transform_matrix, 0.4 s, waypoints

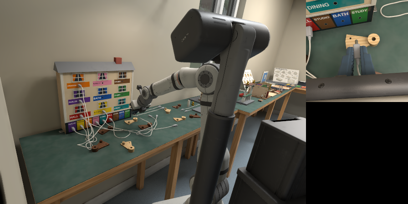R 592 180 850, 63 20 -75, 31 -95 1, 11. Base. Camera -331 391 1246, 89 -32 -32, -31 -95 9
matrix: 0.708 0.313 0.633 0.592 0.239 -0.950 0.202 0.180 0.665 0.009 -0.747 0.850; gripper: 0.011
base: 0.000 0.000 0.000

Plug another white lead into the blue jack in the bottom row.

matrix: 0.681 0.411 0.606 0.617 0.308 -0.911 0.272 0.216 0.664 0.001 -0.747 0.807; gripper: 0.000
